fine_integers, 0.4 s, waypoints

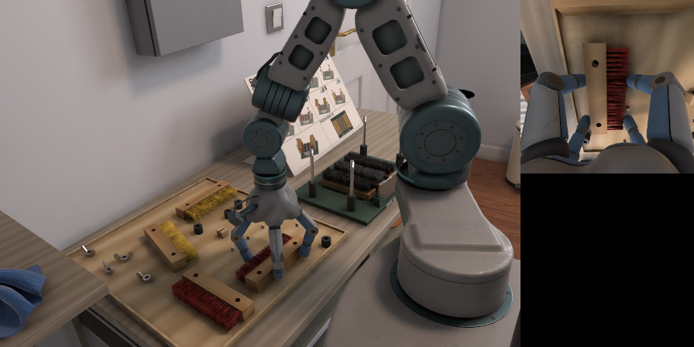R 393 -31 34, 0 1 -100, 66 -75 -1, 93, tips 0 -56 157, 56 0 157, 0 56 157, -56 0 157. Base. Camera -45 499 584, 58 -67 -47, -78 -62 -8
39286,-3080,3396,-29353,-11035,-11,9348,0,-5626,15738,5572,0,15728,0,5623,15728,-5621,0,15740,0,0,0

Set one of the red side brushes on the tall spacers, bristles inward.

39285,-3085,3395,-29356,-11029,-10,7345,0,-4005,15526,3030,0,15274,0,3116,15293,-3213,0,15341,0,-1,0
